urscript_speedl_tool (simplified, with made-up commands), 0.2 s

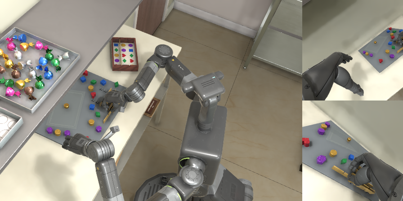R -19 1432 1077, -7 100 4, -91 -8 40, 13, tips 15 33 124, 23 61 125, 7 61 126, -10 40 66, -22 39 59. L -110 1229 715, -1 98 18, 83 11 -54, 96, tips 15 12 123, 21 -106 124, 4 -106 125, -13 -107 122, -28 -104 102. Base. Camera 1495, 11 77 62, 99 -13 0

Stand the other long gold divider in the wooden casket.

right: speedl(in_tool([-0.002, 0.000, 0.000, 0.00, 0.00, 0.00]), a=5)
right: rq_move(220)
right: set_thumb([0.000, 0.000, 0.000])
right: set_index([0.000, 0.000, 0.000])
right: set_middle([0.000, 0.000, 0.000])
right: set_ring([0.000, 0.000, 0.000])
right: set_little([0.000, 0.000, 0.000])
left: speedl(in_tool([0.000, 0.000, 0.000, 0.00, 0.00, 0.00]), a=5)
left: rq_move(0)
left: set_thumb([0.000, 0.000, 0.000])
left: set_index([0.000, 0.000, 0.000])
left: set_middle([0.000, 0.000, 0.000])
left: set_ring([0.000, 0.000, 0.000])
left: set_little([0.000, 0.000, 0.000])
set_base([0.000, 0.000, 0.00])
